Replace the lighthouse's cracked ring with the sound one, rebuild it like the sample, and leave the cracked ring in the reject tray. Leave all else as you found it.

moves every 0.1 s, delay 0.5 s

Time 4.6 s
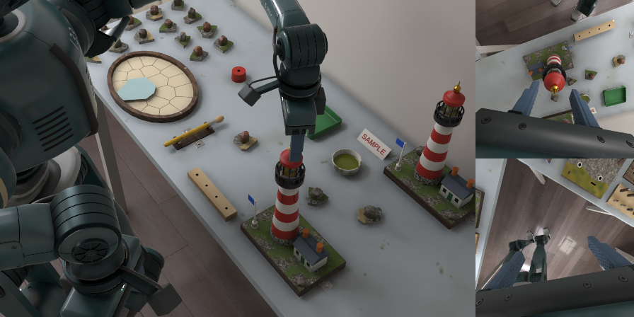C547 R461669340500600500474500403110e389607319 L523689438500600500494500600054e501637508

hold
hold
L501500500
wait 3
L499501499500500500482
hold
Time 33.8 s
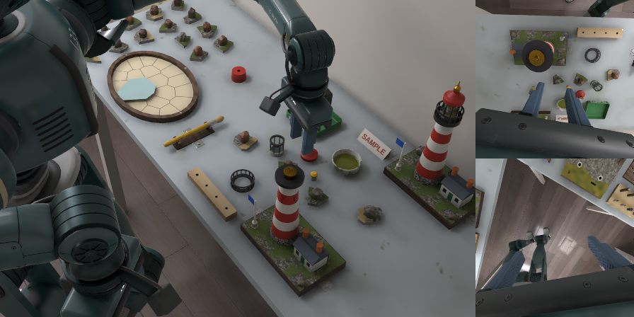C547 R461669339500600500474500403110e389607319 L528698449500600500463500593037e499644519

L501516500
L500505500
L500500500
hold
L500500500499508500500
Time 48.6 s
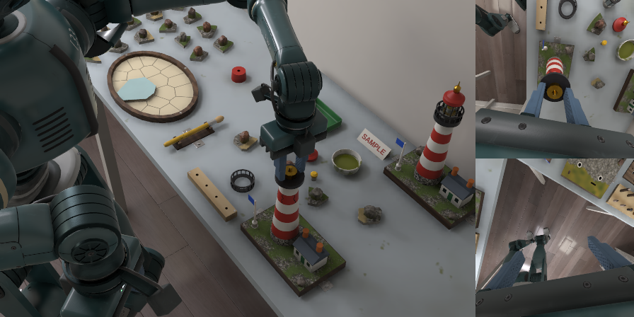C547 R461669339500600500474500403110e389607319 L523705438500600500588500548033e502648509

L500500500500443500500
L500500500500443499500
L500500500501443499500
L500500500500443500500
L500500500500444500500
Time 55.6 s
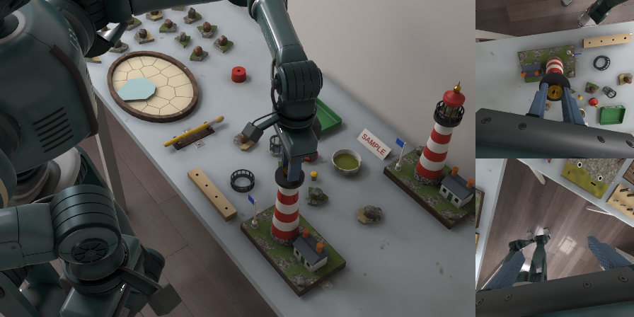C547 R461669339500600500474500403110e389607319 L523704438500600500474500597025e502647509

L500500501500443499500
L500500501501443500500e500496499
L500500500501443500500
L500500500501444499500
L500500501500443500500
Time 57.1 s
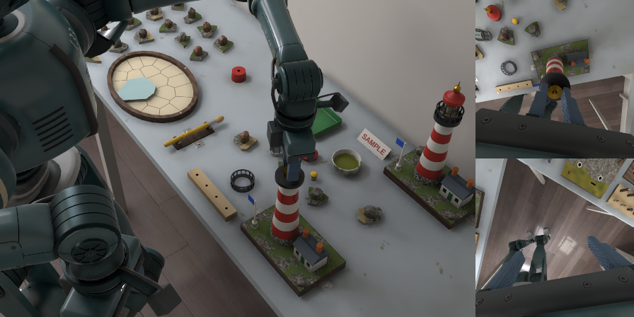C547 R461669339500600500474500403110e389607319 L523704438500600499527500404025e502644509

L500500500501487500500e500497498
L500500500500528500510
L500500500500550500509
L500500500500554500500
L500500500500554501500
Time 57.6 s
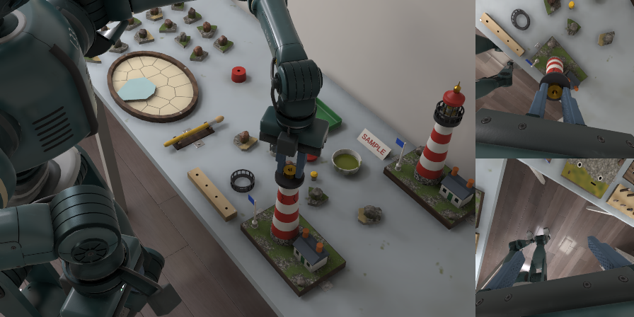C547 R461669339500600500474500403110e389607319 L523704438500600500596500472025e502643509

L500500500500555501500
L500500500500554500500
L500500500500554500500e500497499
L500500500500553500500
L500499500499553500500
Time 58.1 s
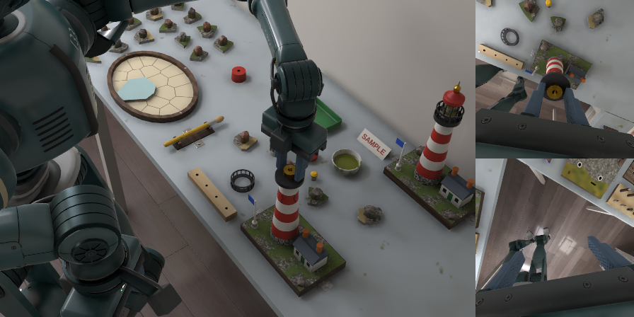C547 R461669339500600500474500403110e389607319 L523704438500600500566500424034e502643509

L500500500500554500500
L500500500500554500500
L500500500500553501500
L500500500500554501500
L500500500500554500500
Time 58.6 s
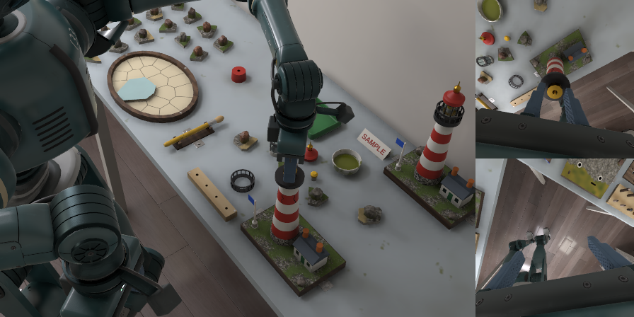C547 R461669339500600500474500403110e389607319 L523704438500600500484500401034e502644508

L500500500499554500500
L500500500500555500500
L500500500500554500500
L500500500500554501500e500497499
L500500500500554501500
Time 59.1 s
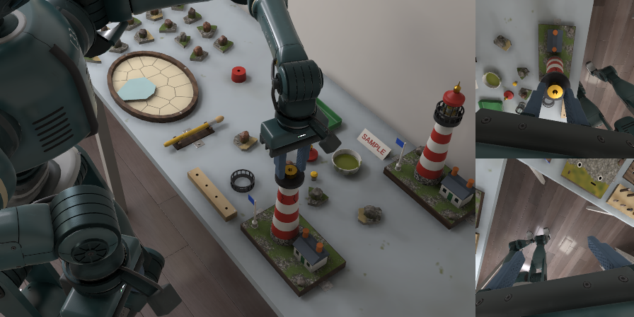C547 R461669339500600500474500403110e389607319 L523704438500600500406500466034e502645509

L500500500500553500500
L499500500500554500500
L500500500500554500500
L500500500500554501500
L500500500500554501500
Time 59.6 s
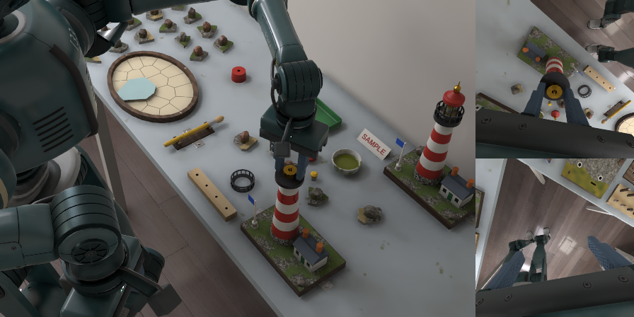C547 R461669339500600500474500403110e389607319 L523704438500600500414500551034e502646509

L500500500500547500482
L500500500500511500500
L500500500500471500500
L500500500500450500500e500495499
L500500500500446500500
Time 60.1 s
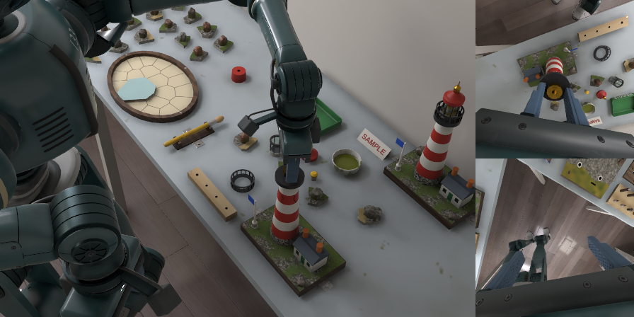C547 R461669339500600500474500403110e389607319 L523704438500600500503500600034e502646509

L500500500500445500500
L500500500500446500500
L500500501500446499500
L500500501500446499500
L500500501501446500500
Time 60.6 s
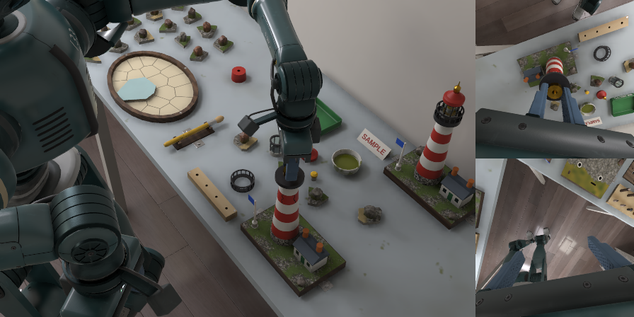C547 R461669339500600500474500403110e389607319 L523704438500600500483500599025e502646509

L500500501500446500500
L500500501500446500500
L500500501501446500500
L500500501501446500500e500496499
L500500501501446500500
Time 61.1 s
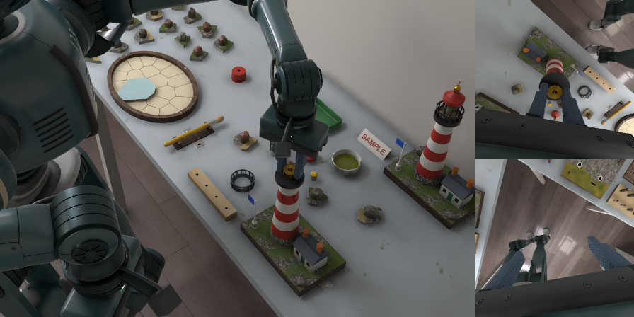C547 R461669339500600500474500403110e389607319 L523704437500600500409500542025e502646509

L500500501501446500500
L500500501501446500500
L500500501501446500500
L499500501501446499500
L499500501501447499500e500494498
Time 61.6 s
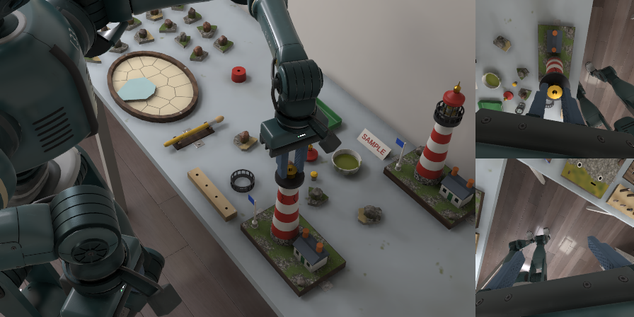C547 R461669339500600500474500403110e389607319 L523704437500600499414500448025e502645509

L499500501501446500500
L499500500501446500500
L499499500501445500500
L500499500500447500500
L500499500500447500500
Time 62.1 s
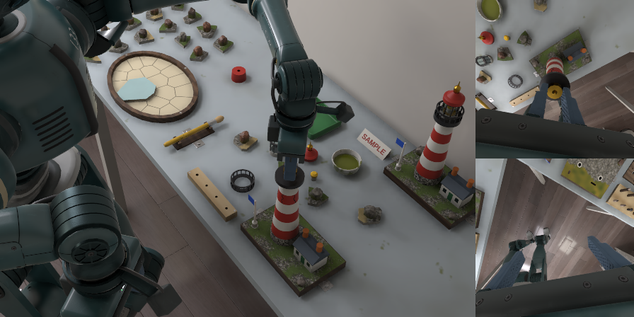C547 R461669339500600500474500403110e389607319 L523704438500600500494500400025e502645509

L500498500500447500500
L500498500500449500500
L500499500500468500500
L500500500500487500500
hold
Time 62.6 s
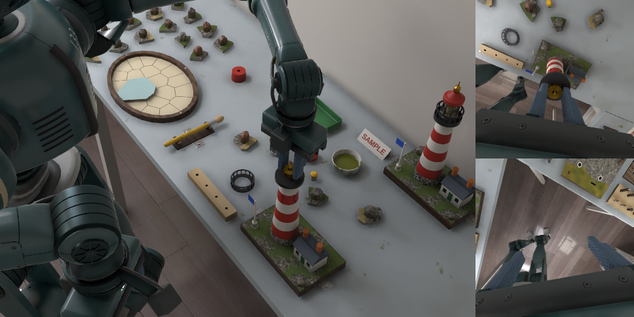C547 R461669339500600500474500403110e389607319 L523704438500600500579500439025e502643509

hold
L500490500
L500480501500501500500
L500476510500502500500
L500481521500504500500
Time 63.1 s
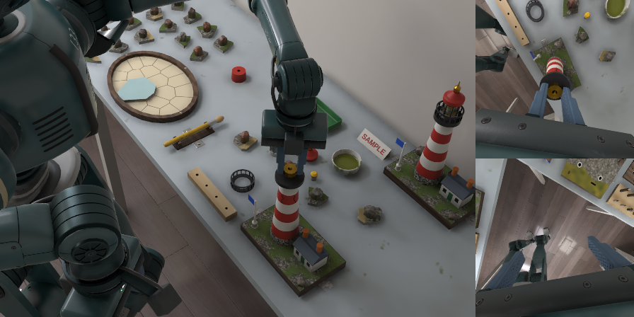C547 R461669339500600500474500403110e389607319 L523703438500600500600500493025e502642509

L501496535500506500500e491496531
L501513546500508500500
L501526550500508500500
L501531549500508501500
L501532547501508501500
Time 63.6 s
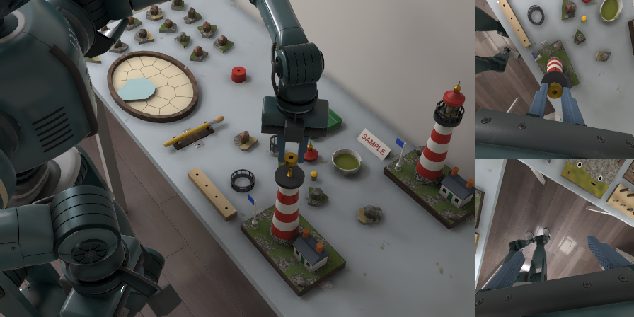C547 R461669339500600500474500403110e389607319 L523696440500600500600500491025e501640510

L501532547501508500500
L500532547500508500500
L500533547500508500500
L501533547500508500500
L501533547500508500500e477508525
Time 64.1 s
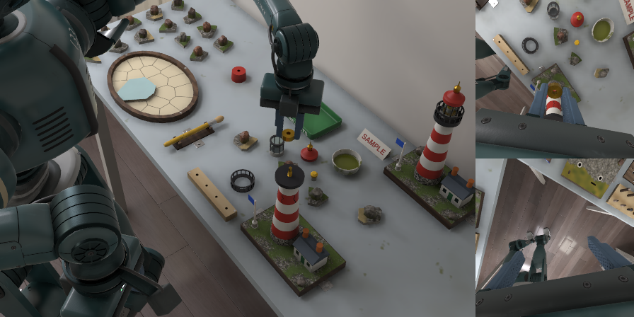C547 R461669339500600500474500403110e389607319 L523705464500600499597500477025e495643530

L501533547500508500500e478505522
L501533545500508500500
L501535544500508500500
L500538542500507500500
L500541538500506499500
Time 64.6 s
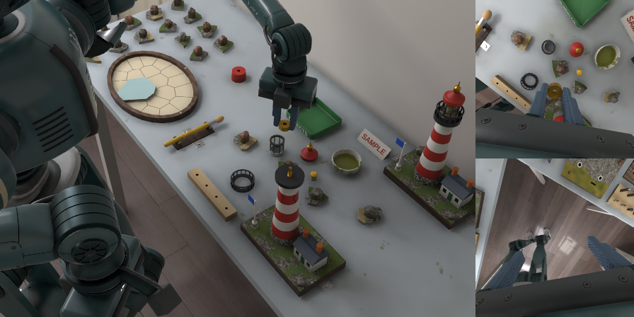C547 R461669339500600500474500403110e389607319 L523723489500600500593500463025e483650546

L501541531500506499500
L500536521
L500527510500502500500
L500517503
L500510500
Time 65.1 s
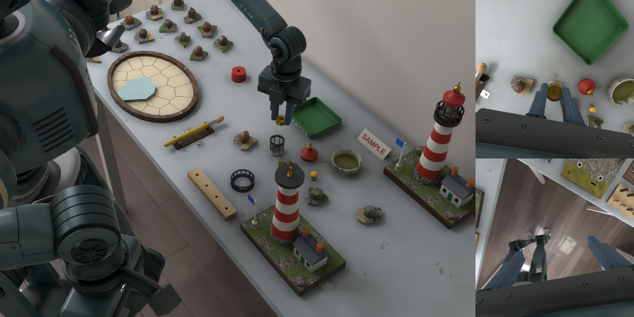C547 R461669339500600500474500403110e389607319 L523742512499600500587500451025e473654555

L500506499
L500505500
hold
hold
hold
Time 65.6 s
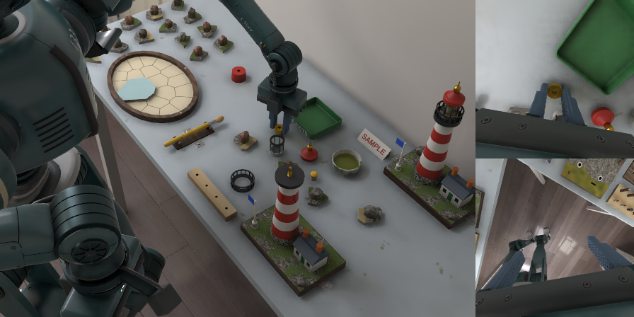C547 R461669339500600500474500403110e389607319 L524756519500600500584500446025e473659555

L500500500
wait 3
L501501500500500500512
hold
L500500500
hold
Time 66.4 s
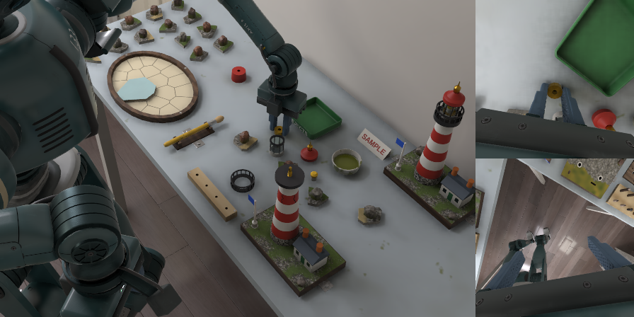C547 R461669339500600500474500403110e389607319 L523758519500600500584500446025e474660554

L500496500
L500490500
L500479498500500500532
L500466491500502500500
L500458482500504500500
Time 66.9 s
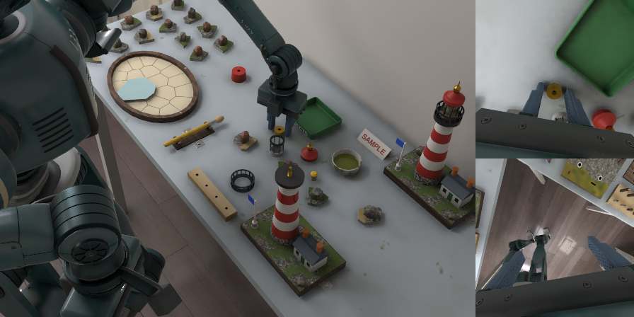C547 R461669339500600500474500403110e389607319 L524758519500600500584500446037e474660554

L500458473500506500500
L500461465500508500500
L499465461500510500500
L499466458500510501500
L499468456500510501500e522489482
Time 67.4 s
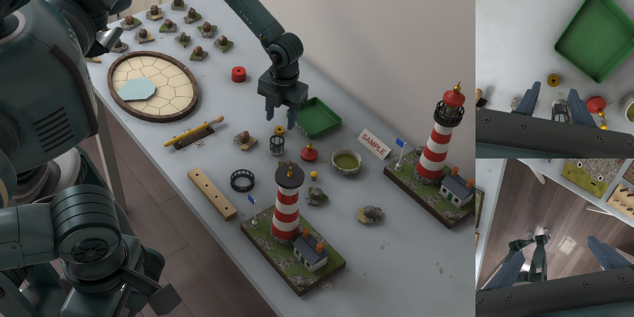C547 R461669339500600500474500403110e389607319 L524747517500600500583500445053e472657556

L499469455500510500500
L499471456500510500500
L499471456500510500500
L500470456500510500500
L499470455500511500500
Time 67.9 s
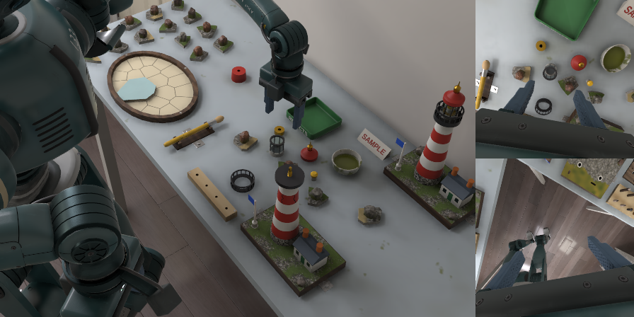C547 R461669339500600500474500403110e389607319 L523727498500600500574500432069e476653553

L499470455500511500500
L499470455500510500500
L500471455500510500500
L500474455499510500500e515486464
L499477453499511500500e514485459
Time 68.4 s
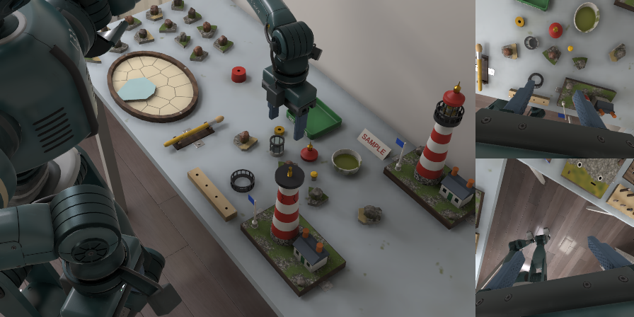C547 R461669339500600500474500403110e389607319 L523712474500600500560500420069e488648541

L499487457500510500500
L499503466500508500500
L500519478500505500500
L500529490
L500530498499501500500
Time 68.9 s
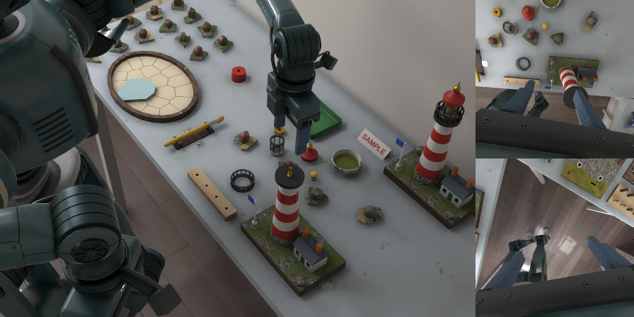C547 R461669339500600500474500403110e389607319 L523697451500600500544500410069e498641523

L500525500
L500516501
L500507500
hold
hold
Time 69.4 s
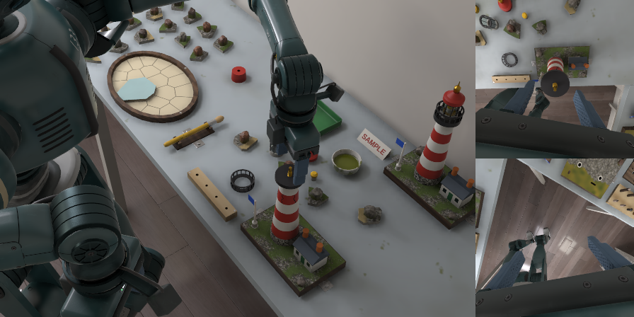C547 R461669339500600500474500403110e389607319 L523703438500600500534500406069e502642508

L501500500500500500482
hold
hold
hold
hold
L500499500
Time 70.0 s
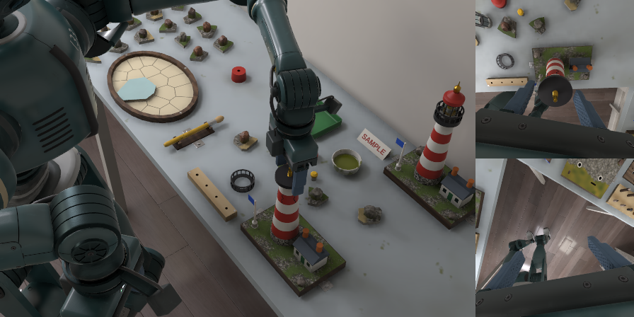C547 R461669339500600500474500403110e389607319 L523709438500600500534500406069e502646509

L500492500
L500482500
L500472500
L500466502
L499467511
L497476522
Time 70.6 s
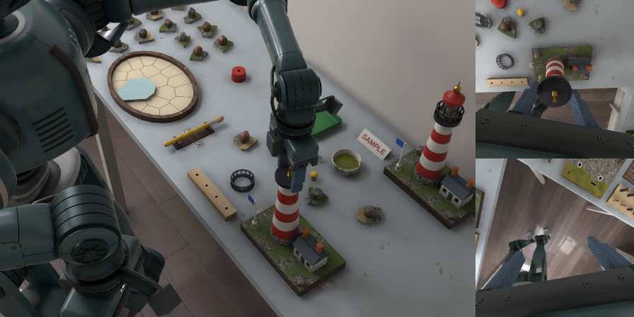C547 R461669339500600500474500403110e389607319 L523709438500600500534500406054e502646509

L495492537
L493509547
L493522552
L493526551
L493527549e477509541
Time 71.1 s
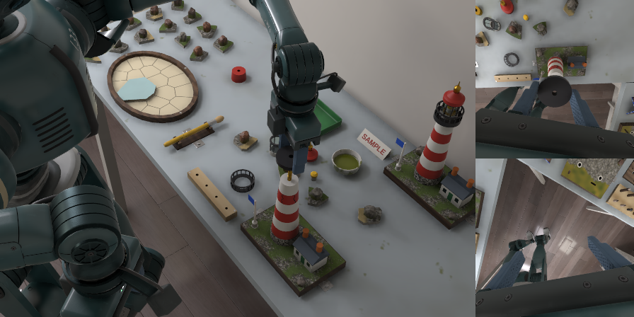C547 R461669339500600500474500403110e389607319 L523695439500600500534500406054e501640511

L492529548
L493529549
L493529550
L493528549
L493529549
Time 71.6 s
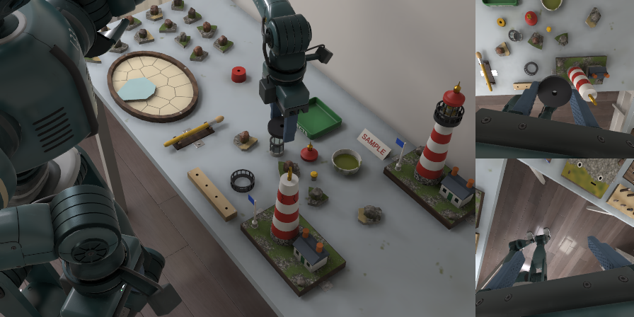C547 R461669340500600500474500403110e389607319 L519699462500600499534499406054e493643532

L493530548
L493530547
L493532546
L494534545
L494536542
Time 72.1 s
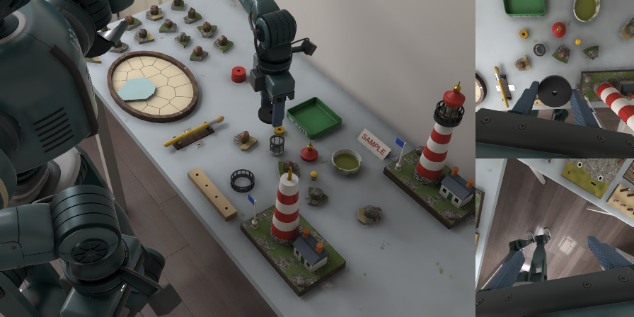C547 R461669339500600500474500403110e389607319 L515714488500600500534499406054e478649552

L495539539
L495543534
L496544527
L497537517
L499527508
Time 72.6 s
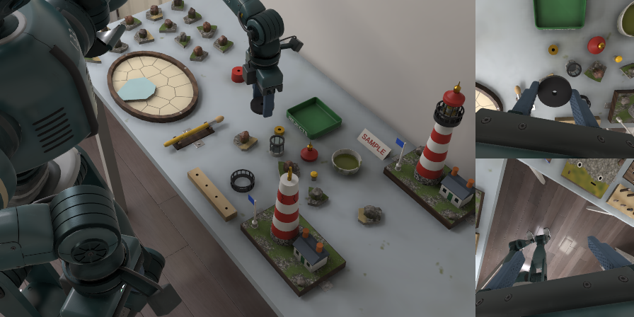C547 R461669339500600500474500403110e389607319 L512729510500600500534500406054e462653563

L500518502500500500500
L500510500e507499497
L500506500e506499497
L501504500
hold
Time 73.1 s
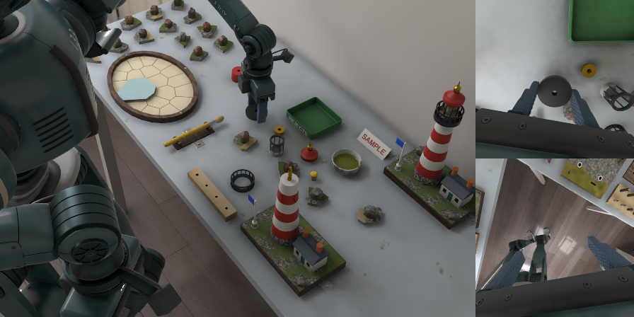C547 R461669339500600500474500403110e389607319 L509752529500600500534500406054e459655564

hold
hold
hold
L500501500500500500514
hold
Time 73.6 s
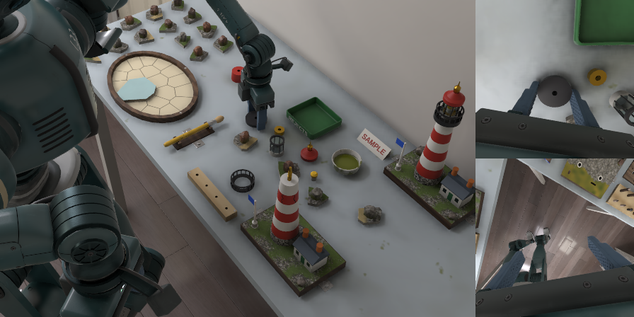C547 R461669339500600500474500403110e389607319 L509758529500600500534500406054e462656563

hold
hold
L500498500
L500490500
L500479499
L501466491
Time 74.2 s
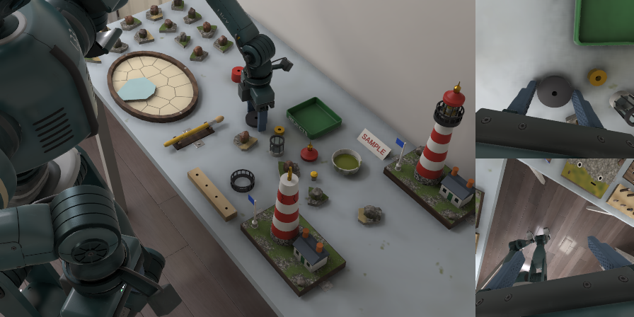C547 R461669339500600500474500403110e389607319 L509758529500600500534500406067e462656563

L502457482500500500481
L505455471
L506459462
L507464455
L507468453
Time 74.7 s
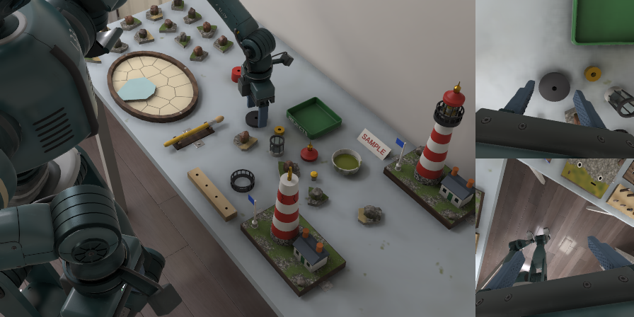C547 R461669339500600500474500403110e389607319 L509752529500600500534500406068e460655564

L507469452
L507470452e534492478
L507470451
L507471451
L507472451
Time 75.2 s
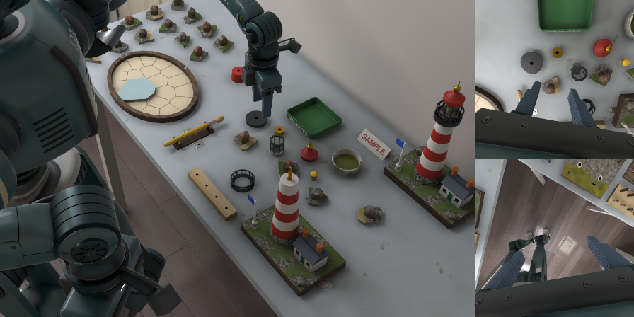C547 R461669339500600500474500403110e389607319 L512731511501600500534500406049e462653563

L508471451
L508470450500500500500
L507471451
L507471450e525485458
L507473450e522485456
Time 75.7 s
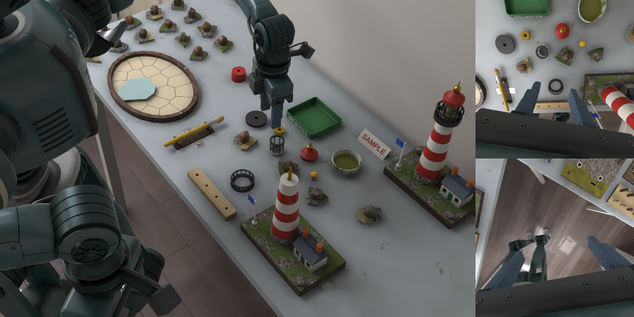C547 R461669339500600500474500403110e389607319 L516715485500600500534500406049e479649551

L508475449e519485454
L507482450
L506498458
L504517469
L503534485
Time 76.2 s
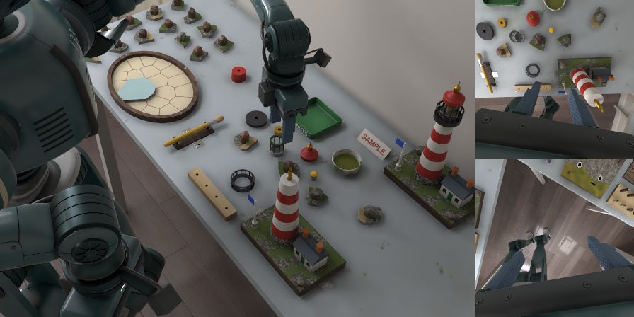C547 R461669339500600500474500403110e389607319 L520700459500600500534500406049e494643531

L501542495
L500538500
L500527500
L500514500
hold
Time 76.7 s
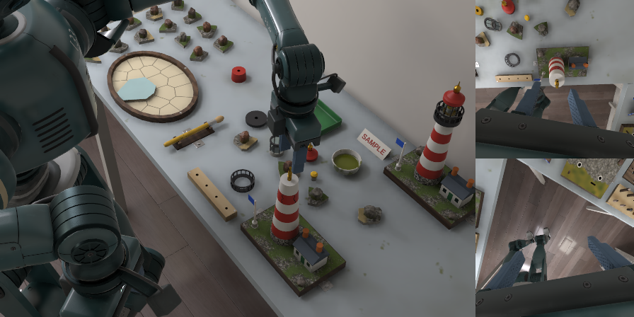C547 R461669339500600500474500403110e389607319 L523699438500600500534500406049e502640510

hold
hold
L500500500500500500481
L499500500
hold
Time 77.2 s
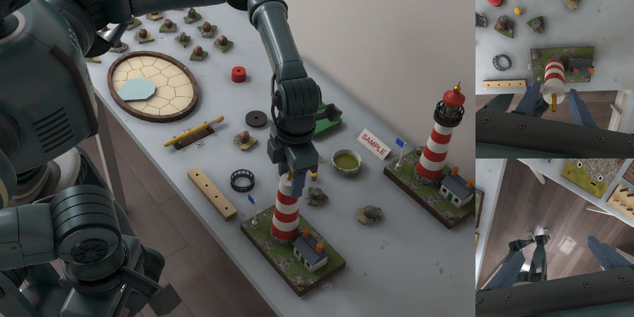C547 R461669339500600500474500403110e389607319 L523713437500600500534500406049e502648508

hold
hold
L500498500
L500487500
L500472500
L500457500
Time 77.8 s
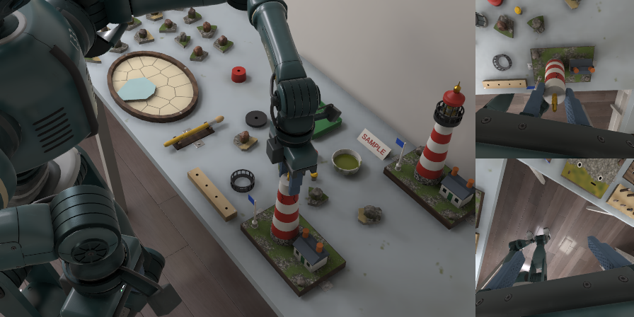C547 R461669339500600500474500403110e389607319 L523713438500600500534500406035e502648508

L499450502
L495457508
L489473516500501500500
L481494526500502500500
L475511534501503500500e489502536
L473522538501503501500e487507538
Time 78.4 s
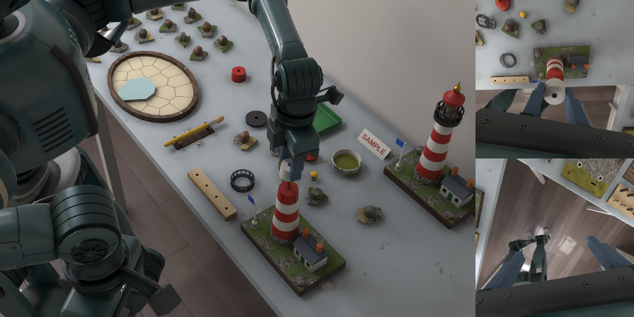C547 R461669339500600500474500403110e389607319 L523700438500600500534500406035e502644509

L473527537500503501500
L473530536500503501500
L474532536500503500500
L475533535500503500500
L475534534500503500500
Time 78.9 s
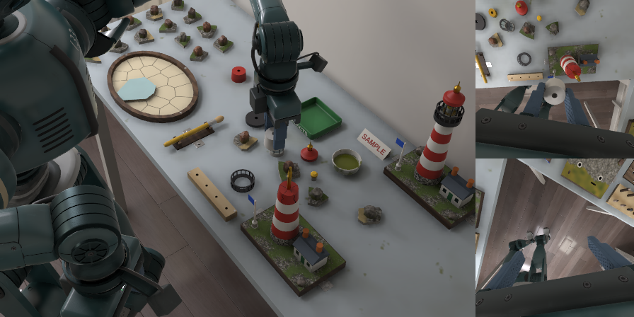C547 R461669339500600500474500403110e389607319 L514694450501600500531500405035e498639520

L475535533
L476536532500502500500
L478538530500503501500
L479540529
L481542526500502500500
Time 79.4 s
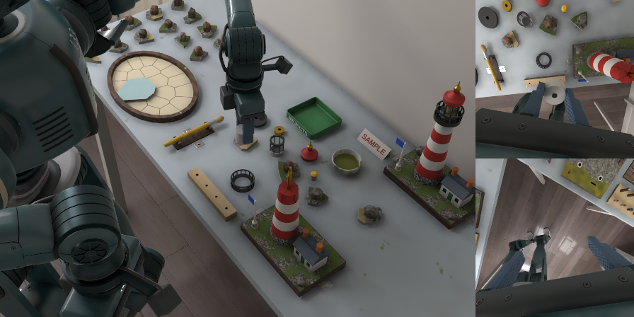C547 R461669339500600500474500403110e389607319 L500710468500600500525500403035e489646540

L483544523e485509510
L486546518500502500500
L490545514
L494538508
L498526503
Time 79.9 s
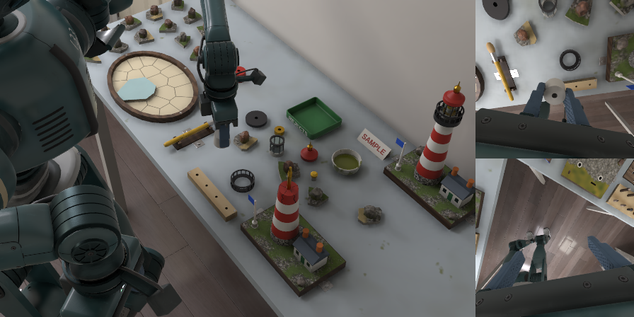C547 R461669339500600500474500403110e389607319 L488730484500600500522500402035e476654554

L499517501
L500510500
L500506500
L500504500
hold
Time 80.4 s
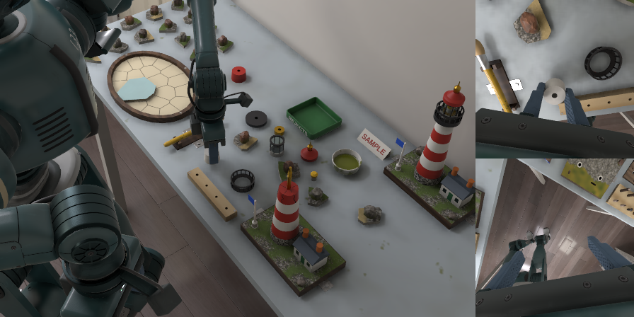C547 R461669339500600500474500403110e389607319 L483752492500600500519500402035e472660556

hold
L500500500
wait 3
L500500500500500500515
hold
hold
